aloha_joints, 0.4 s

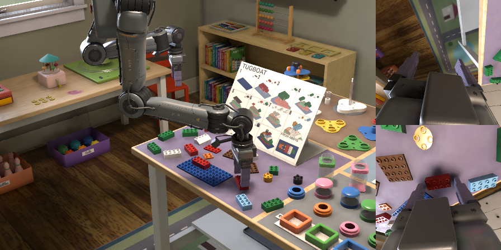R joints -8 -4 25 97 -6 -88 -19, 347 -386 35, 0 0 -100, 0 -100 0, 77. L joints -33 -2 9 131 19 -99 -27, 233 315 140, 0 0 -100, 0 -100 0, 94. Torso joints 624. Base. Camera -49 -1819 952, 14 89 -44, 99 -17 -3
[-0.570, -0.041, 0.157, 2.291, 0.323, -1.729, -0.473, 1.00, -0.146, -0.065, 0.443, 1.697, -0.112, -1.535, -0.336, 0.82, 0.624, 0.000, 0.000, 0.000]

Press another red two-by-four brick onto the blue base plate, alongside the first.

[-0.570, -0.041, 0.157, 2.291, 0.323, -1.729, -0.474, 1.00, -0.148, -0.060, 0.437, 1.656, -0.109, -1.493, -0.332, 0.82, 0.624, 0.000, 0.000, 0.000]
